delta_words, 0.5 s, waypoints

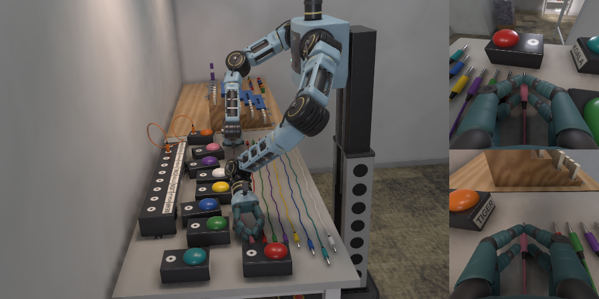R -16 677 1746, -2 53 85, 100 0 2, 0, tips 19 -7 130, 19 6 130, -19 13 131, -19 -13 131. L 23 677 996, 11 53 -84, -99 0 -13, 0, tips 19 6 130, 19 -7 130, -19 -12 131, -19 13 132. Base. Camera 705, -3 38 92, 100 8 0

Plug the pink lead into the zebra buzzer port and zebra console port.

R up 60 tipaway 0 open 1t500502500i500498499m500495499r500507498 L up 60 away 10 tipaway 0t500498499i500503498m500506497r500493497 B501500500
